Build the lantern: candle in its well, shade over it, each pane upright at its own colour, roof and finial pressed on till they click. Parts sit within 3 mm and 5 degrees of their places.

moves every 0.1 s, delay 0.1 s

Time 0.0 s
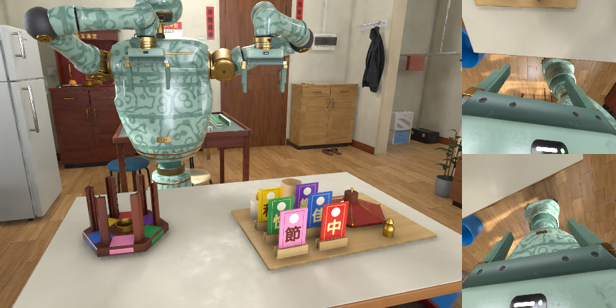C516 R433519513501600500400501492110e365472488 L527521498501600500400501492110e567478557

hold
B501502496
B503507485
R500500500 L500500500 B505514471
B508521457
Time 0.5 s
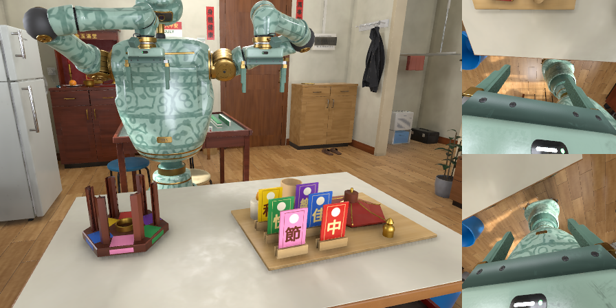C516 R432519512501600500400501495110e364472489 L526521495501600499400501495110e568478554

B511526445
B514531435
B515534428
B516535425
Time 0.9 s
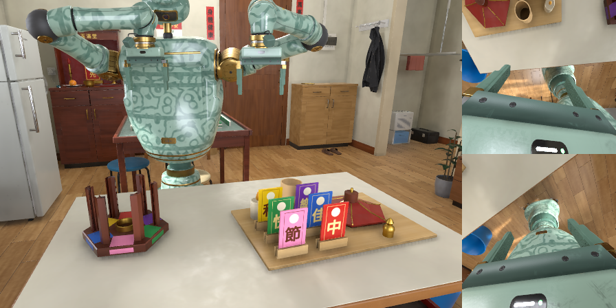C516 R432519508501600500401501512110e361472496 L522521476501600499401501512110e572478530

B516535425
B515534427
B514532433
B512528442
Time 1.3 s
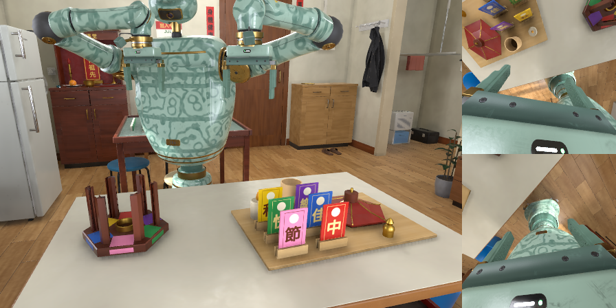C516 R431519504501600500406501533110e359472508 L511522452500600499406501533110e572478495

B509522453
B506516465
B504509480
hold
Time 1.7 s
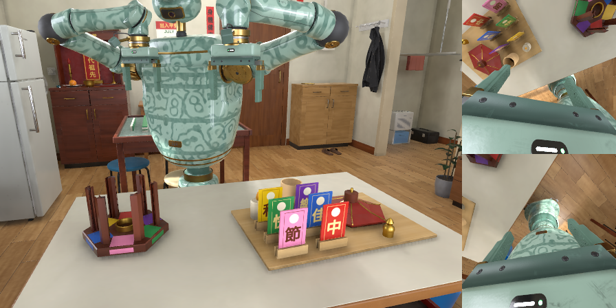C516 R430519501501600500411501545110e359472515 L503522440500600499411501545110e568478472

L500499501
hold
hold
hold
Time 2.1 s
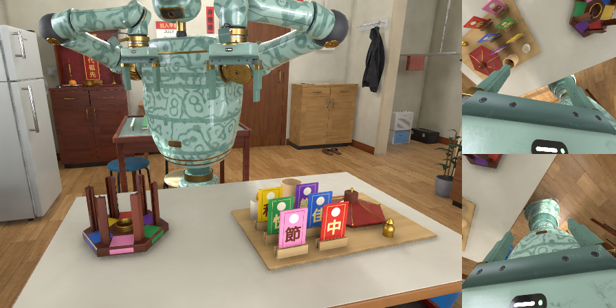C516 R429519502501600500411501545110e359472516 L502521440500600499411501545110e567478470

hold
hold
L501504500500504500460
L503510500500509500460e503515497
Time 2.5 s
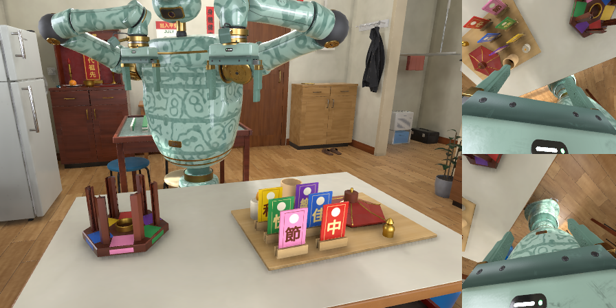C516 R429519502501600500411501545110e359472516 L503521440500600499411501546109e567478470

L505517499500514500467e505522497
L507521498500517500500e507522500
L507521498500519500500
L507521499500519500500
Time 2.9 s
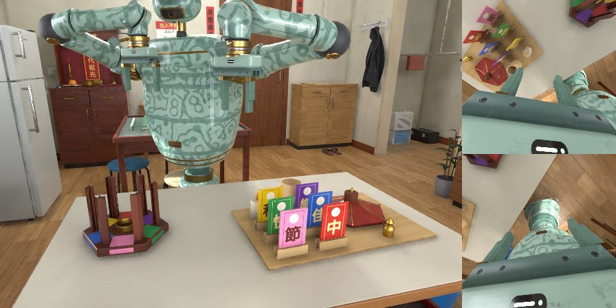C516 R430519501501600500411501545110e359472516 L505529439500600500423501564062e569485469

L507521499500519500500
L507522499500519500500
L507522498500519501500
L507522498499519501500
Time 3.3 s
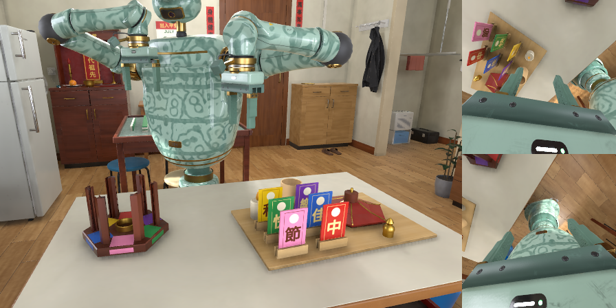C516 R430519501501600500411501545110e359472516 L508538438500600500444500583062e572491470

L507521499499519500500
L506521499500519500500
L506522498500519500500
L507522498500519500500
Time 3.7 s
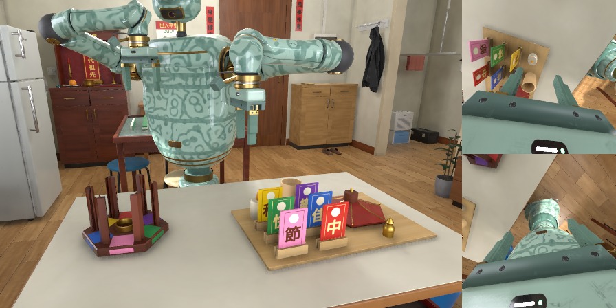C516 R429519502501600500411501545110e359472516 L511548437500600500469500595062e574496472

L507521498500519500500
L507521499499519500500
L507522499499519500500
L507522498500519500500
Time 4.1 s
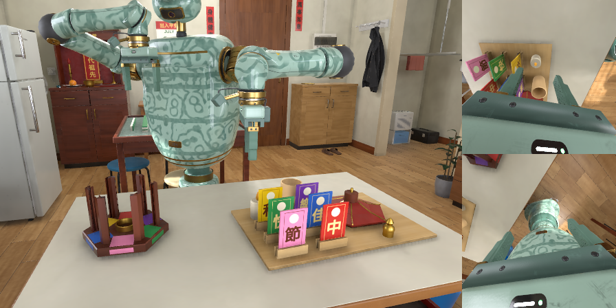C516 R429519501501600500411501545110e359472516 L514557436500600500497500600062e575499474

L507521498500519501500
L507521498500519501500
L507521499499518500500
L506519499499517500500
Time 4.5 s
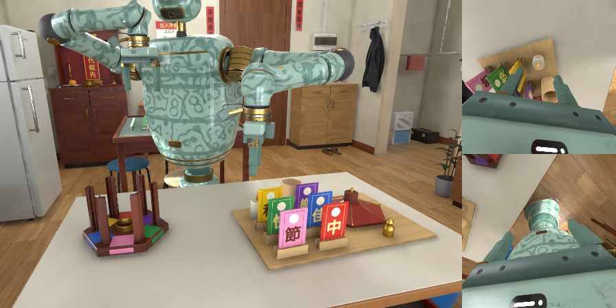C516 R430519501501600500411501545110e359472516 L517567435500600500524500597062e576501475

L504514499500513500500
L502509499500508500500
L501504500500504500500
hold
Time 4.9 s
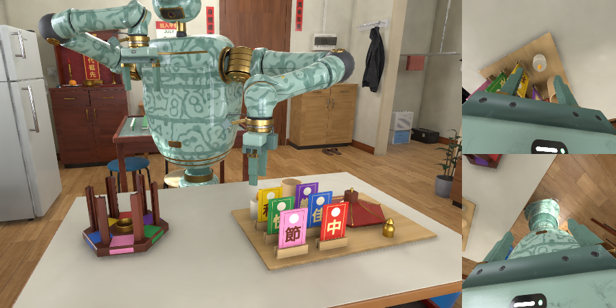C516 R429519501501600500411501545110e359472516 L518573435500600500540500592062e576502475

hold
hold
L500499500
hold
L500498500
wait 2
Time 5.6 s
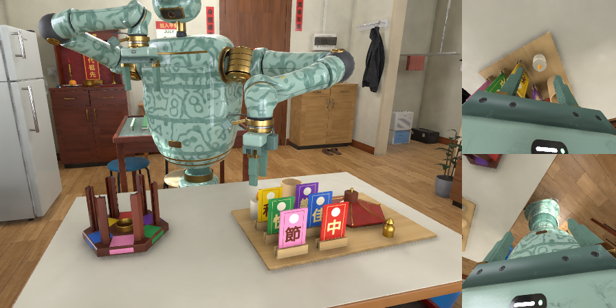C516 R429519501501600500411501545110e359472516 L518572435500600500540500591062e576502475

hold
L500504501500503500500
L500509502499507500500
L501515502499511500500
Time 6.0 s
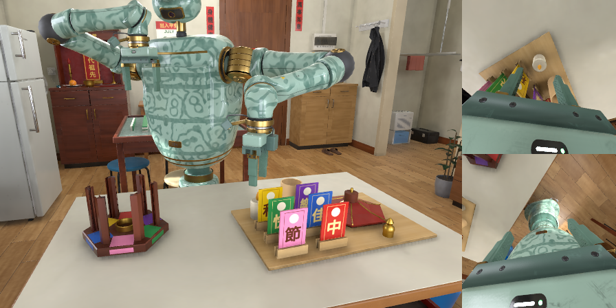C516 R429519501501600500411501545110e359472516 L518573435500600500543500590062e576502475

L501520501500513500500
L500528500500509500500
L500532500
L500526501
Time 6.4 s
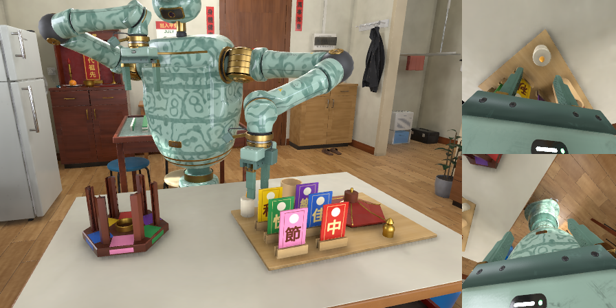C516 R429519501501600500411501545110e359472516 L518584435500600500556500583062e575502473

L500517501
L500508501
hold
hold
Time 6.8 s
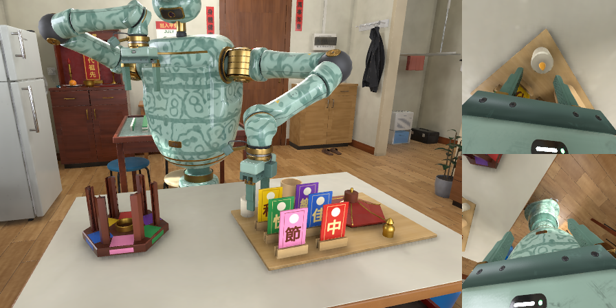C516 R429519501501600500411501545110e359472516 L518590435500600500556500583062e573503471

L500487500
L500475500
L499468502
L495469504
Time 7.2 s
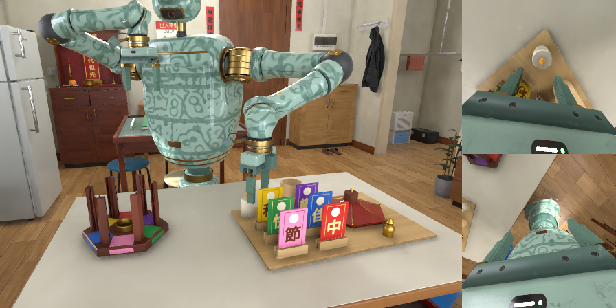C516 R430519501501600500411501545110e359472516 L518583435500600499555500583062e574502473

L487482508
L480501512
L484520510
L494530504
